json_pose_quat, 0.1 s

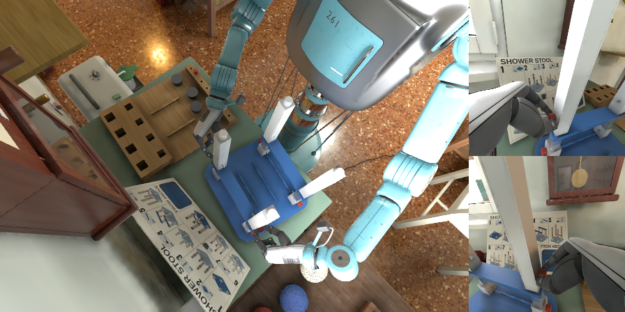R 534 -2 957, 11 70 -71, 99 -16 0, 5, tips 14 33 124, 16 61 126, 6 45 63. L 570 266 958, -10 -72 -69, -99 14 0, 5, tips 14 -33 124, 16 -62 126, 7 -45 62. Base. Camera 698 213 1732, -25 -21 -95, -78 62 7
{"right": {"position": [0.534, -0.002, 0.957], "rotation": [0.248, -0.704, -0.598, -0.292], "gripper": 0.005, "thumb": [0.014, 0.033, 0.124], "index": [0.016, 0.061, 0.126], "middle": [0.006, 0.045, 0.063]}, "left": {"position": [0.570, 0.266, 0.958], "rotation": [0.300, 0.603, -0.692, 0.260], "gripper": 0.005, "thumb": [0.014, -0.033, 0.124], "index": [0.016, -0.062, 0.126], "middle": [0.007, -0.045, 0.062]}, "base": [0.000, 0.000, 0.000]}

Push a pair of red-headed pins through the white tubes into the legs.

{"right": {"gripper": 0.007, "thumb": [0.014, 0.031, 0.124], "index": [0.015, 0.062, 0.126]}, "left": {"position": [0.570, 0.267, 0.958], "gripper": 0.006, "thumb": [0.014, -0.032, 0.124], "index": [0.016, -0.063, 0.125]}}
